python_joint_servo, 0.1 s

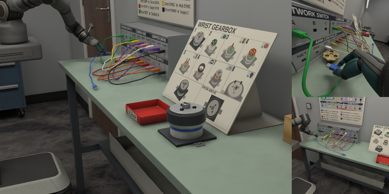R joints 57 69 61 128 44 -85 0, 486 -85 847, 59 0 -81, 6 -100 5, 3, tips 15 28 104, 14 50 106, 5 38 53. Torso joints 567. Base. Camera -54 -2040 1224, 35 89 -30, 93 -37 -4
arm.servo_j([1.002, 1.203, 1.060, 2.228, 0.774, -1.477, -0.002])
arm.gripper.move(0.003)
arm.move_thumb(0.015, 0.028, 0.104)
arm.move_index(0.014, 0.050, 0.106)
arm.move_middle(0.005, 0.038, 0.053)
torso.move(0.567)
base.move(0.000, 0.000, 0.000)

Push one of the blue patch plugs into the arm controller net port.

arm.servo_j([0.888, 1.270, 1.067, 2.065, 0.820, -1.507, -0.033])
arm.gripper.move(0.000)
arm.move_thumb(0.017, 0.047, 0.097)
arm.move_index(0.017, 0.028, 0.095)
